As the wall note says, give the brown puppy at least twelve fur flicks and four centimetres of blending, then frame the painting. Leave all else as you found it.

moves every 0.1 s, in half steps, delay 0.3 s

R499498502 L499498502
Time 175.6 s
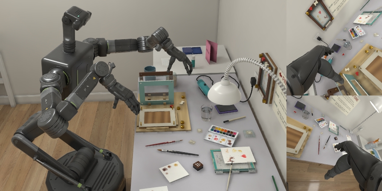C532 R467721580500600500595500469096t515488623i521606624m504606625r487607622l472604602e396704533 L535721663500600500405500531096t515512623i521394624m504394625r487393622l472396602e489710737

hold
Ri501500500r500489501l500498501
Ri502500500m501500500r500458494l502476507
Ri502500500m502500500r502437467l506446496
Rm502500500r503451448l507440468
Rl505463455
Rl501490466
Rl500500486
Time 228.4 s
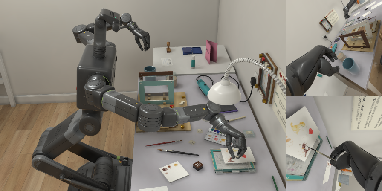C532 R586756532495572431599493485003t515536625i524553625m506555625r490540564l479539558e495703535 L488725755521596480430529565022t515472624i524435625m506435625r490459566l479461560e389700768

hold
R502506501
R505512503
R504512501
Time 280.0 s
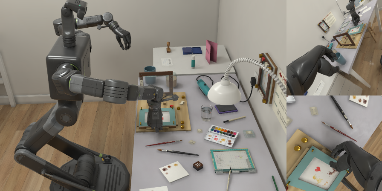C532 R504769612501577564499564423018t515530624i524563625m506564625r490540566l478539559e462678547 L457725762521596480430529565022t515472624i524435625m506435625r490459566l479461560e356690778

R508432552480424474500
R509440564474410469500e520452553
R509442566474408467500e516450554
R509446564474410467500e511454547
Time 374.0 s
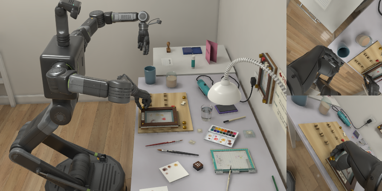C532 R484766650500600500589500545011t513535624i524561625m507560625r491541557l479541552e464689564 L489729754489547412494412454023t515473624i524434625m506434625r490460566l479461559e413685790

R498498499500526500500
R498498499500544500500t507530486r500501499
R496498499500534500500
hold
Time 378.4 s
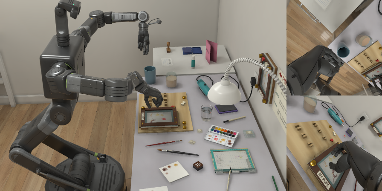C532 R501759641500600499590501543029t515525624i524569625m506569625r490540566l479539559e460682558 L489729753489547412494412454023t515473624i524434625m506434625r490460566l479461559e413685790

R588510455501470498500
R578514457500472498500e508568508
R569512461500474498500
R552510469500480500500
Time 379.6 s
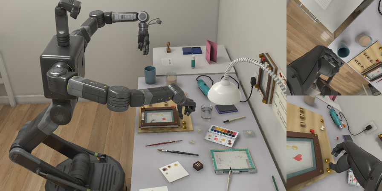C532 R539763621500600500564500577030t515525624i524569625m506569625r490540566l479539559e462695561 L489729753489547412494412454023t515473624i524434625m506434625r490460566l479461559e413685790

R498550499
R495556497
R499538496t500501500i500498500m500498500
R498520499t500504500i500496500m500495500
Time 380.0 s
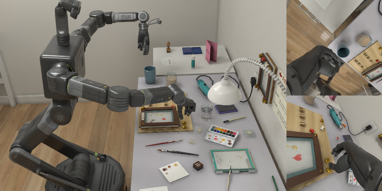C532 R539765621500600499564500576030t515525624i524569625m506569625r490540566l479539559e462696561 L489729753489547412494412454023t515473624i524434625m506434625r490460566l479461559e413685790

Ri500496500
Ri500496500m500495500
Rt500503500i500495500m500495500
Ri500495500m500495500
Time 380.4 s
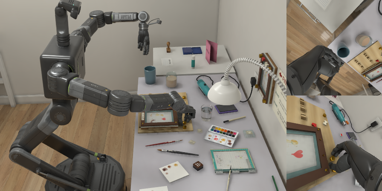C532 R539774621500600500564500576027t515526624i524568625m506567625r490540566l479539559e462702563 L489729753489547412494412454023t515473624i524434625m506434625r490460566l479461559e413685790

Rt500503500i500494499m500495500
Rt500503500i500493499m500495500
Rt500498501i500494500m501500500
Ri500496500
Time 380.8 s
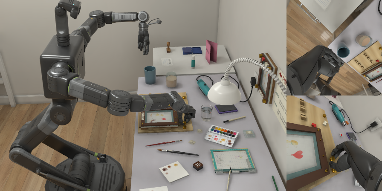C532 R539774621500600500565500576018t515530624i524565626m506561625r490540566l479539559e462702563 L489729754489547412494412454023t515473624i524434625m506434625r490460566l479461559e413685790

Rt500505499i499500500m500497499
Rt501511497i499498498m499494498r500500497l500500498
R497496497t501515496i499496498m499493497
R495472497500490500500t501513496i499495498r500500497l501500497
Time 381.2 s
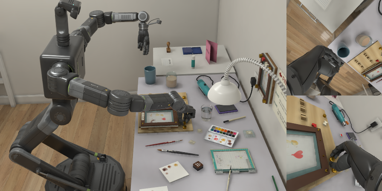C532 R539774621500600500564500576016t515529625i524559626m507560626r490540566l479539559e462702562 L489729753489547412494412454023t515473624i524434625m506434625r490460566l479461559e413685790

R489444496500472500500i499494498m500493497r500500497e498482492
R470430495500442500500r500500497l501500498e498486490
R447436494500414502500r500500497l500500498e500496500
R428456492502396501500e504506509
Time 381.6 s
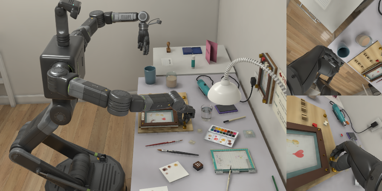C532 R538772621500600499563501578012t516532624i524560625m506558625r490540563l479539557e462701562 L489729753489547412494412454023t515473624i524434625m506434625r490460566l479461559e413685790

R418476492502390501500r500500497l500500498e506506517
R412492492500388502500e510508524
R410494492500388502500r500501498l500501498e512502526
R410496492500386502500e513498528
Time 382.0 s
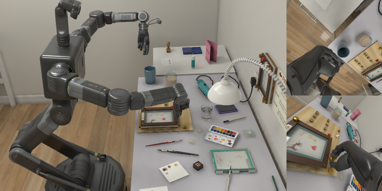C532 R529760620500600499512501599012t516532624i524560625m506558625r491540560l479540554e461699561 L489729753489547412494412454023t515473624i524434625m506434625r490460566l479461559e413685790

R411498490498386500500e512496526
R415500489498386500500r499501499l500501499e509494522
R416504491499386502500e508494519
R418506490499386502500e507490515
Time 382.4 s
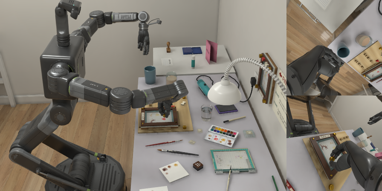C532 R511759619501600500437500578012t516532624i524560625m506558625r491541558l479540552e463700565 L489729753489547412494412454023t515473624i524434625m506434625r490460566l479461559e413685790

R422506491498390500500t500512496r500502499e507472511
R433504493498406500500e507460511
R445504492499426502500e507460511
R468502495499458502500e504476509
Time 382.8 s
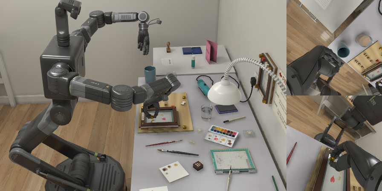C532 R494759617501600501400501508012t516532624i524560625m506558625r490541557l478541551e465698568 L489729753489547412494412454023t515473624i524434625m506434625r490460566l479461559e413685790

R487500497
R498498499500498500500
hold
hold
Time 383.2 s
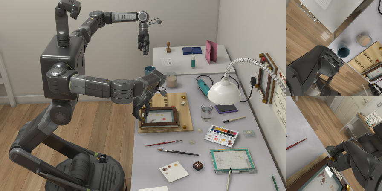C532 R483760617500600500410500456012t516532624i524560625m506558625r490543556l478541551e466691569 L489729754489547412494412454023t515473624i524434625m506434625r490460566l479461559e413685790

hold
hold
hold
R502512491
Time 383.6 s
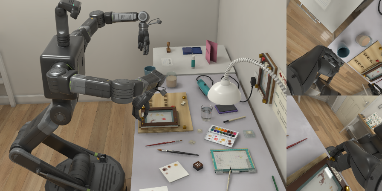C532 R483760616500600500411500455012t516532624i524560625m506558625r490543556l478541551e466691569 L489729753489547412494412454023t515473624i524434625m506434625r490460566l479461559e413685790

R503524487
R502522489
R501512494
R500504498t499512497i499494498
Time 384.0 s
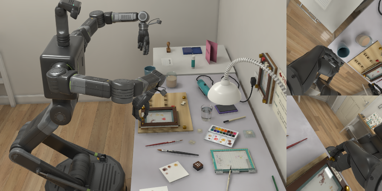C532 R483760616500600500411500455012t516532624i524560625m506558625r490543556l478541551e466692569 L489729753489547412494412454023t515473624i524434625m506434625r490460566l479461559e413685790

R498502500
R498502499
R497502497
R497504497
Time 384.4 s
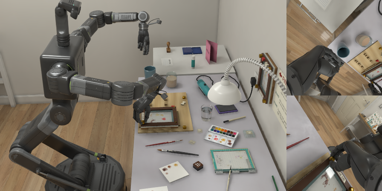C532 R484765615500600500411500455012t515532624i524560625m506558625r490543556l478541551e466694569 L489729753489547412494412454023t515473624i524434625m506434625r490460566l479461559e413685790

R498504499
hold
hold
R500500498500546500500e492504483
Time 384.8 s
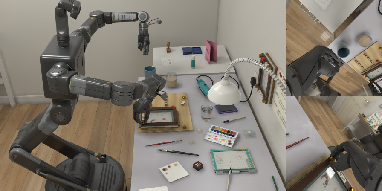C532 R484766615500600500411500455012t514531624i524559625m506558625r490543556l478541551e466694569 L489729753489547412494412454023t515473624i524434625m506434625r490460566l479461559e413685790

R500500498500594500500
R498500499502616500500e472512439
R497500497502620500500t502512496
R497498497500618500500e453504421
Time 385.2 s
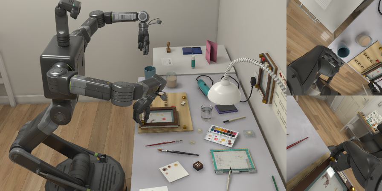C532 R484766615500600500406500466012t514532624i524559625m506558625r490543556l478541551e465695568 L489729754489547412494412454023t515473624i524434625m506434625r490460566l479461559e413685790

R497500497500618500500
R497500497500620500500e433494415
R497498497502618500500t504512497
R497498497501612498500e433482433
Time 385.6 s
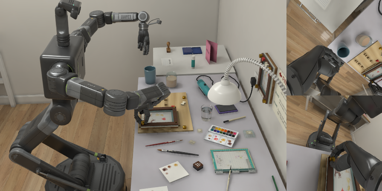C532 R484766615500600500407500538012t513532624i524559625m506559625r490543556l478541551e457697553 L489729753489547412494412454023t515473624i524434625m506434625r490460566l479461559e413685790

R497500497500606498500
R495498497502590500500e457466463
R495498497502570500500
R495500497500558500500
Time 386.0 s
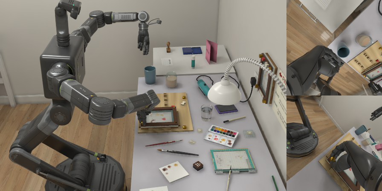C532 R484766615500600499477501597012t514532624i524559625m506559626r490543556l478541551e444695538 L489729753489547412494412454023t515473624i524434625m506434625r490460566l479461559e413685790

R496500499500556498500e490466494
R494498499500554498500
R494498499500554500500
R496500499500554500500
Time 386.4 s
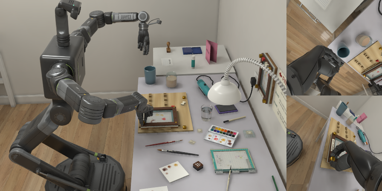C532 R484766615499600500532500595012t515532624i524560625m506559626r490543556l478541551e437689533 L489729753489547412494412454023t515473624i524434625m506434625r490460566l479461559e413685790

R496500499500556498500
R496500499498562499500
R496498499498578499500
R496498501500592498500e538536530
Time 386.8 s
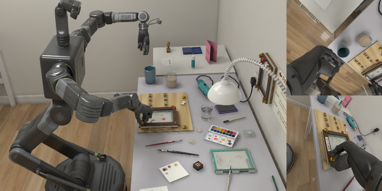C532 R484766615499600500566501575012t515532624i524560625m506559626r490543556l478541551e435688531 L489729753489547412494412454023t515473624i524434625m506434625r490460566l479461559e413685790

R496498501500604498500
R498498500500612498500e576536573
R499498502498618500500
R499498502498616500500e573542596
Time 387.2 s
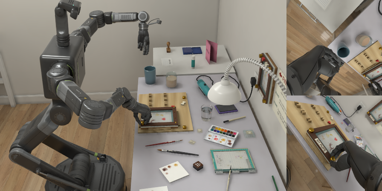C532 R483766615499600500592501539012t515533624i524560625m506559626r490543556l478541551e438695534 L489729753489547412494412454023t515473624i524434625m506434625r490460566l479461559e413685790

R499498502498598499500e558522583
R498498500498572499500t502510497m500493497e544498566
R498496500498540500500t501504499i499498499m500497499e530480540
R498496500498516500500t500499500i500501500m500501500
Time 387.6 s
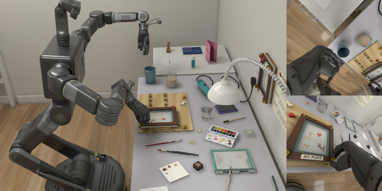C532 R483766615499600501587501451012t515532624i524560625m506559626r490543556l478541551e453703549 L489729753489547412494412454023t515473624i524434625m506434625r490460566l479461559e413685790

Rt500499500i500501500e509486510
Rt500498500i500502500m500501500
Rt500498500i500502500m500502500
Rt500496500i500504500m500505499
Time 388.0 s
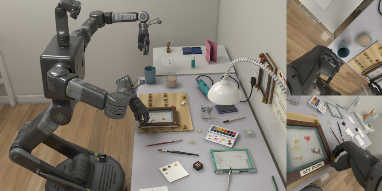C532 R483766615500600501565501424014t515531624i524561625m506560626r490543556l478541551e459702558 L489729753489547412494412454023t515473624i524434625m506434625r490460566l479461559e413685790

Rt500493500i500507500m500511499r500500503l500499504
R500498498t501495500m500509499r500499504l500499503
Ri500504500m500504500r500498507l501497504
Rr500499504l501499504
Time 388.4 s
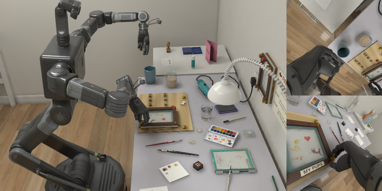C532 R483766615500600500565500424020t514529624i524564625m506563626r490543556l478541551e460701558 L489729753489547412494412454023t515473624i524434625m506434625r490460566l479461559e413685790

Rt500499500r500500503l500499504
Rr500500502
Rl500500502
Rr500500502
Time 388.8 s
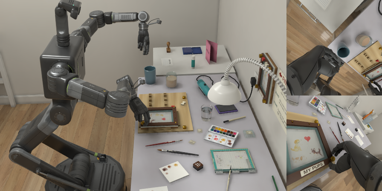C532 R483766615500600500565500424031t515524624i524570625m506571625r490541562l479539556e460701558 L489729753489547412494412454023t515473624i524434625m506434625r490460566l479461559e413685790

R498498499500496500500r500499501
R500492498500462500500r500499501
R499484496500416500500r500499501
R499484494502390500500e441452413
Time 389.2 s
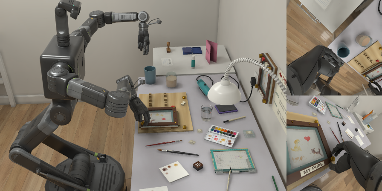C532 R483766615500600500565500424032t515523624i524570625m506571625r490541565l478539559e460701558 L489729753489547412494412454023t515473624i524434625m506434625r490460566l479461559e413685790

R497490495502382500500e426454408
R497496497502382500500e419462416
R498498499500380500500
R498498499502394500500
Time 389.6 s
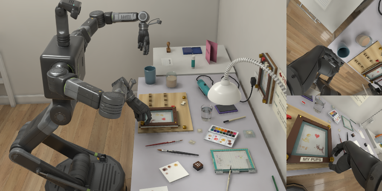C532 R484764615499600500593500464032t515523624i524570625m506570625r490540566l478539560e453695547 L489729753489547412494412454023t515473624i524434625m506434625r490460566l479461559e413685790

R500496498502412500500
R500498498502422500500e487456495
R500498498502434500500e505440511
R501496498502446500500
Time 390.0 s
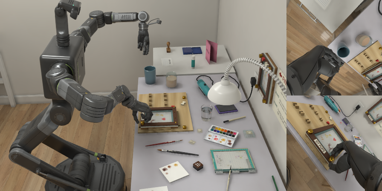C532 R483764615499600499590501544032t515523624i524570625m506570625r490540566l478539560e438688533 L489729753489547412494412454023t515473624i524434625m506434625r490460566l479461559e413685790

R501498498502456500500
R501498498500458500500e510486510
R500498498500458500500e498528492
R498498499500454500500e494554485
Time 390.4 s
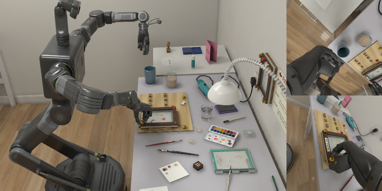C532 R483764614500600499559501581032t515523624i524570625m506570625r490540566l478539560e438677534 L489729753489547412494412454023t515473624i524434625m506434625r490460566l479461559e413685790

R498500499500442500500e500574490
R498500499502426500500e508582500
R498498499502414501500
R500498498500400500500
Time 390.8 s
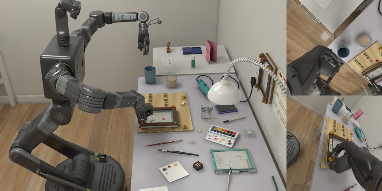C532 R484764614500600499532501595032t515523624i524570625m506570625r490540566l478539560e438680534 L489729753489547412494412454023t515473624i524434625m506434625r490460566l479461559e413685790

R500498500500388498500
R500500500500384500500e568512573
R498498500500380500500
R500498498500378500500e566496590
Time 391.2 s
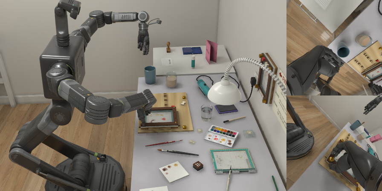C532 R483764614500600500483500598032t515523624i524570625m506570625r490540566l478539560e444693538 L489729753489547412494412454023t515473624i524434625m506434625r490460566l479461559e413685790

R498500499498380500500t500502500i500497500m500497500
R500502498498380499500t500504500i500496500m500495500e545490580
R500504498498386499500i500496500m500495500
R501506496498408499500t500503500i500496500m500495500
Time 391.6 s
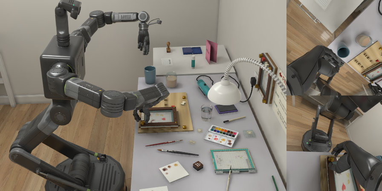C532 R484764615500600501410499544032t515523624i524570625m506570625r490540566l478539560e457695554 L489729753489547412494412454023t515473624i524434625m506434625r490460566l479461559e413685790

R499508496500438498500t500503500i500496500m500495500e513494532
R499506496500468498500t500503500i500496500m500495500
Rt500503500i500496500m500495500
R500500498t500503500i500496500m500499500
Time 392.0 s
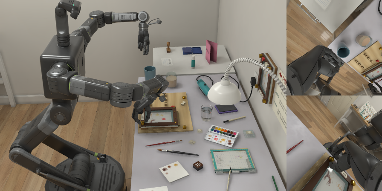C532 R484764615499600500404499474024t515527624i524566625m506565625r490540566l478539560e465694567 L489729754489547412494412454023t515473624i524434625m506434625r490460566l479461559e413685790

Rt500504500i500495500
Rt500499500i500495500
R500500498500504500500t500502500i499499500m500497499
R500500498500520500500t500506498i499498498m500495498r500500498l501500498
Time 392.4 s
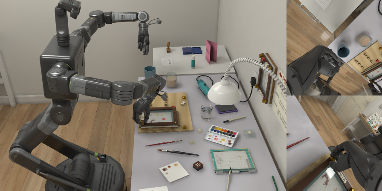C532 R484766615500600500411500455015t515530624i524560625m506561626r490540566l478539560e466693569 L489729753489547412494412454023t515473624i524434625m506434625r490460566l479461559e413685790

R500500498500544500500t501511497i498495498m500493498r500500497
R498500499500576500500t501512497i499494498m500493497r500500497l501500497e484508465
R498500499500600500500t501510497m499492497r500500497
R500498498502612500500r500500497l501500497e463508430
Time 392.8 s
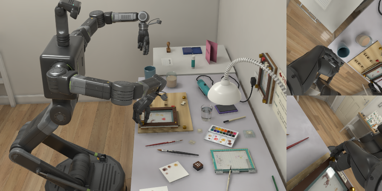C532 R484766615500600500409500460014t515531624i524559625m506561626r490540566l479539559e465694569 L489729753489547412494412454023t515473624i524434625m506434625r490460566l479461559e413685790

R500500498501614498500t501510497r500500497
R500500498500614498500r500500497l500500498e447500420
R500498498500614500500r500500497l500500498
R500498498502616500500e435490423
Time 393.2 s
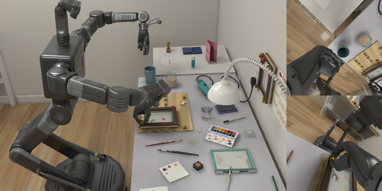C532 R484766614500600500403500523012t515533624i524558625m506561625r490540562l479539556e460696559 L489729753489547412494412454023t515473624i524434625m506434625r490460566l479461559e413685790

R499500496501612498500
R499498496501604498500r499501499l500501499
R499500496500596498500e451468458
R498500499500582500500
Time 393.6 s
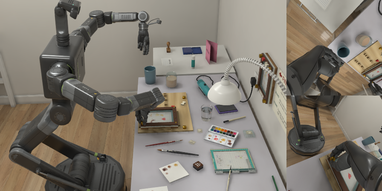C532 R484766615499600499442500582012t515533624i524559625m506560625r491540559l479539553e448695543 L489729753489547412494412454023t515473624i524434625m506434625r490460566l479461559e413685790

R498500499500568500500t500508498i498495498m500493497r500501499l500501499e480460484
R498500499500558498500t500510497
R497500497500554500500t500508498m500494498r500501499l500501499e493470496
R497500497500554500500t500510497m500493497r500501499l500501499
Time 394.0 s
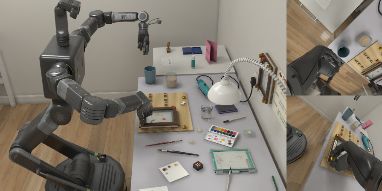C532 R484766614500600499518501598012t515533624i524559625m506560625r490540558l479540552e438690533 L489729754489547412494412454023t515473624i524434625m506434625r490460566l479461559e413685790

R497500497500556500500t501509497m500494497r500502499
R497500497500560500500t501510497m500493497
R498500499500562500500m500492497
R498500499500572500500i499494498
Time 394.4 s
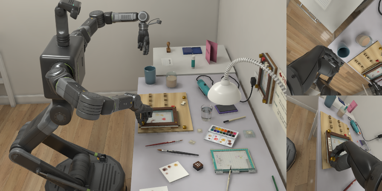C532 R483766615500600500555500583012t515532624i524559625m506560625r490542556l478541551e436685532 L489729754489547412494412454023t515473624i524434625m506434625r490460566l479461559e413685790

R500500498500590500500e533536525
R500500498500604500500
R498498499498610500500e573534565
R498500499498614500500
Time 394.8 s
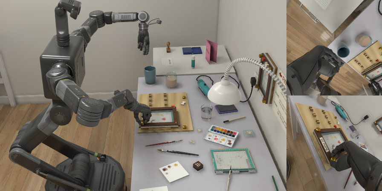C532 R483766615500600500586500551012t515533624i524559625m506561626r490543556l478542551e436692532 L489729753489547412494412454023t515473624i524434625m506434625r490460566l479461559e413685790

R498500499498616500500e574540590
R498498499500604500500e560528583
R498498499498580500500e546504567
R498498499498550500500t500505499i499497499m500496498e533484546
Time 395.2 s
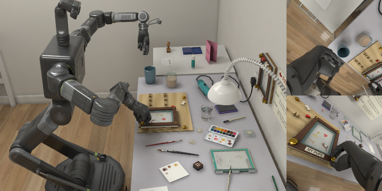C532 R484766615500600500597500476012t515533624i524559625m506560626r490543556l478542551e449700544 L489729754489547412494412454023t515473624i524434625m506434625r490460566l479461559e413685790

R495498497500524500500t500501500i500499500m500499500e518478525
R495498497t500499500i500501500m500501500
Rt500499500i500502500m500502500
R498498499t500498500i500502500m500502500
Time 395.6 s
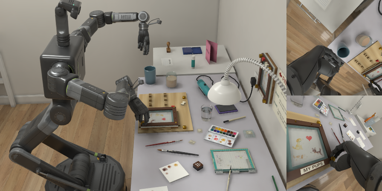C532 R484766615500600500568500426012t515532624i524559625m506561626r490543556l478542551e459702557 L489729753489547412494412454023t515473624i524434625m506434625r490460566l479461559e413685790

Rt500497500i500502500m500502500
Rt500492500i499509500m500508500r500499502l500499501
Rt500494500r500498506l501498505
Rr500499505l500499504
